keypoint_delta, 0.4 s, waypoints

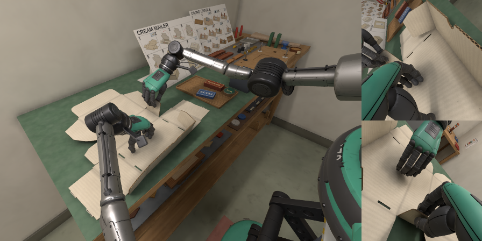R -109 418 590, -19 98 4, -64 -9 -77, 0, tips 14 39 124, 20 52 124, 4 53 125, -12 53 122, -28 50 110. L -141 460 417, -14 99 9, -55 0 -84, 64, tips 14 -8 124, 20 -87 124, 4 -88 125, -12 -89 121, -28 -90 109. Base. Camera 477, -1 65 76, 100 1 0

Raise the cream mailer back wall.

R511496483505502497505502497t505519493i500495498m500494497r500497499l500500500 L498522499497498491502502498t502501500i501500502m500501500r500500500
